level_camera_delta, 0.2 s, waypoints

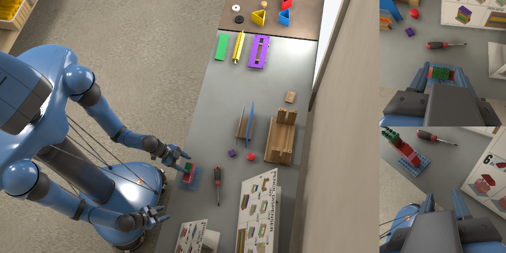R -331 1662 386, 58 73 35, 53 -1 -85, 42. L -222 1604 602, 63 76 -18, -28 1 -96, 58. Base. Camera 1779, -11 89 44, 99 13 0

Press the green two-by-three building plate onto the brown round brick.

R500500500 L489467503500500500500
